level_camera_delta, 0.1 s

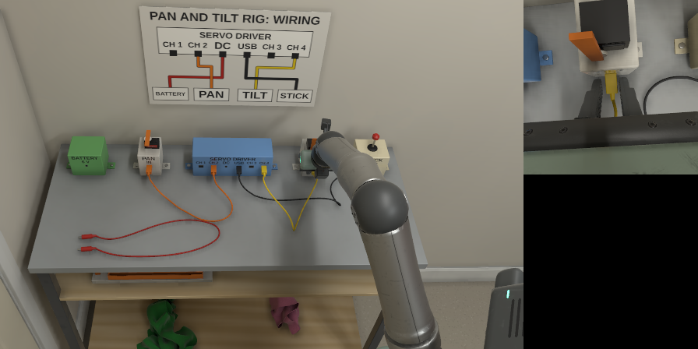R 225 1102 1022, -3 88 47, 100 0 6, 22. Camera 1154, 5 74 67, 100 -7 0

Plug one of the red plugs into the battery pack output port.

R500498499500500500507
